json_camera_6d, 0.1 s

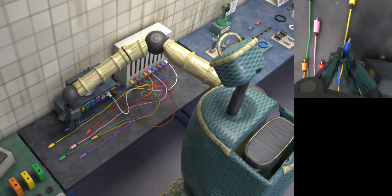R -385 141 1771, -10 68 73, -61 -62 49, 12. Base. Camera 2312, 7 -67 -74
{"arm": {"position": [-0.385, 0.141, 1.771], "rotation": [-0.786, 0.395, -0.476, -0.609, -0.623, 0.490], "gripper": 0.012}, "base": [0.000, 0.000, 0.000]}

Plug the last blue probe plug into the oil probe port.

{"arm": {"position": [-0.348, 0.117, 1.758], "rotation": [-0.922, 0.217, -0.321, -0.375, -0.708, 0.598], "gripper": 0.000}, "base": [0.000, 0.000, 0.000]}
